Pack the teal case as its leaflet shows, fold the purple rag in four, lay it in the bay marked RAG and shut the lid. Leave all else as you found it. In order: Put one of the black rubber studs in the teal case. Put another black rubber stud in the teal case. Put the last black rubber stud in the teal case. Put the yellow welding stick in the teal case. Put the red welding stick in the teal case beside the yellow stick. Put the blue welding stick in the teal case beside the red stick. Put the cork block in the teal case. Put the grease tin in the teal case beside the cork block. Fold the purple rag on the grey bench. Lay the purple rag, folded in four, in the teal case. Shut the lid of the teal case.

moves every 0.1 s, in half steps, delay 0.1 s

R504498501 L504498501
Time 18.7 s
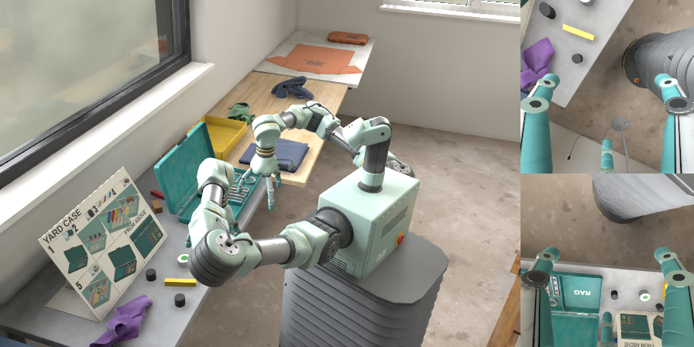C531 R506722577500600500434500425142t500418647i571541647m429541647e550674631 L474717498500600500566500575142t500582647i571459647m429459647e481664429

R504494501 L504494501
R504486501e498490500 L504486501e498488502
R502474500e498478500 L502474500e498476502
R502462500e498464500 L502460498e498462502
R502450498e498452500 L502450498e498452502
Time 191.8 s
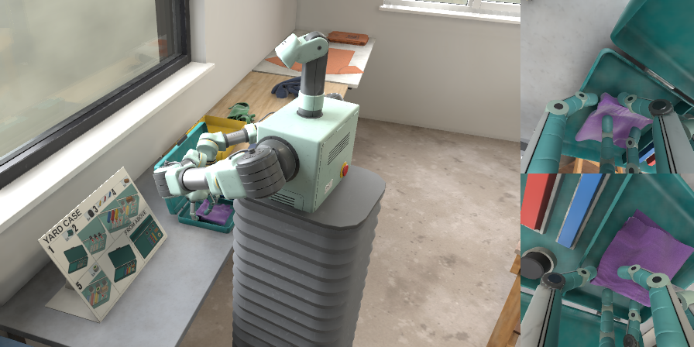C531 R452767629498600492474491404035t500474646i522513647m478513647e521693648 L446768608502600509430495571035t500525646i521488647m478487647e439687536

R501446496 L501444496500500500500
R502426498 L503422496
R498406502500490500500 L504412476e463456481
R492386509502474502500 L504410440498502500500e447456456
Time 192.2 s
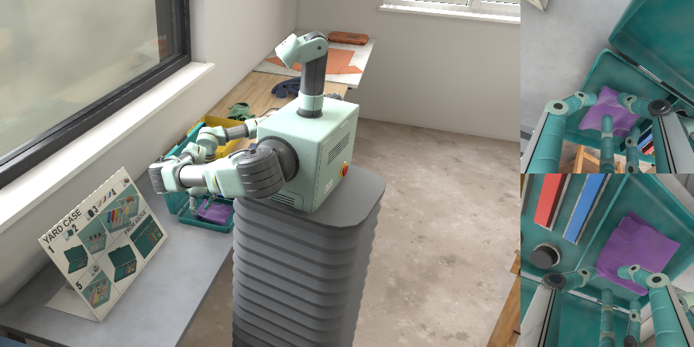C531 R452759629498600492474492404035t500475646i522513647m478513647e521689650 L446759608502600509430495571034t500525647i522487647m478487647e436683535

R485376516504454503500 L503422399496500501500
R480374523506438503500 L505440367494500501500
R475382530508428503500 L506456349494500501500
R470388533508422503500 L505464343492500501500
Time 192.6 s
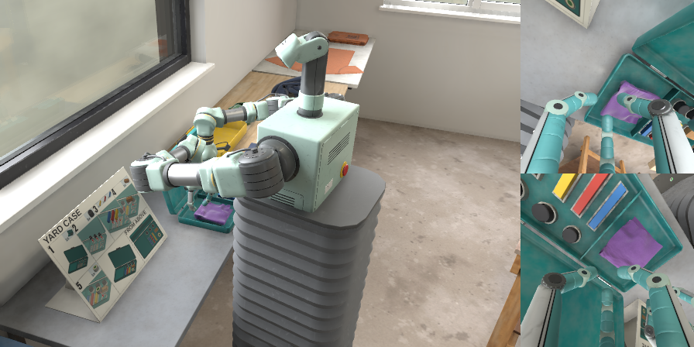C531 R449738633498600494505494400035t500475646i522513647m478513647e518674656 L447747589501600507430496571034t500525647i522487647m478487647e423674520

R465394537508422503500 L506466345490500500500
R463398536508420503500 L505464351489500502500
R459402538506420503500 L506466371
R454406541506420503500 L504472397492500501500
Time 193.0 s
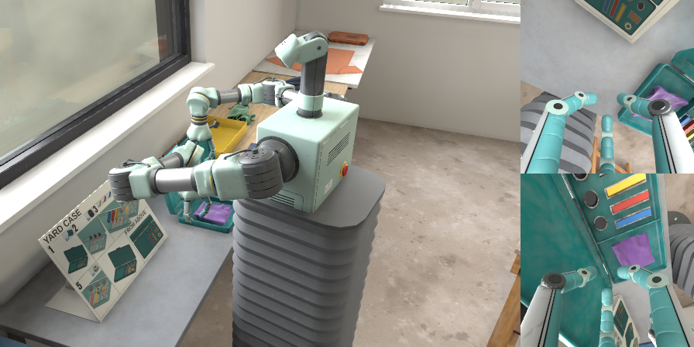C531 R444723639498600497542498409035t500475646i522513647m478513647e515663657 L447742568500600503430498571034t500525647i522487647m478487647e417671506

R448410542506420501500 L502480431
R442416543506420501500 L502488464
R440428544504422499500
R438444544504424499500
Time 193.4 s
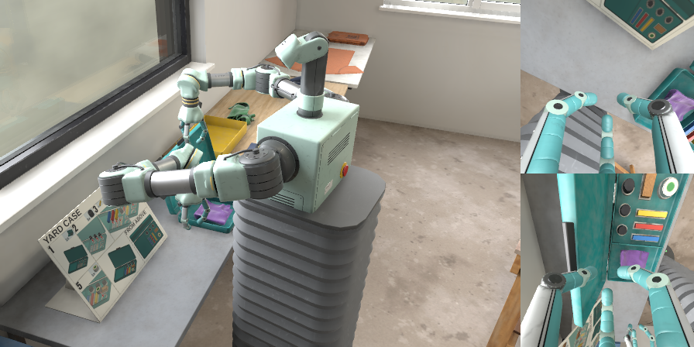C531 R435709646499600499578500437035t500475646i522513647m478513647e508650655 L447739557500600500430500571034t500525647i522487647m478487647e414668496

R447468538502436498500 L502498498
R461496526502452500500
R479514515502470500500
hold
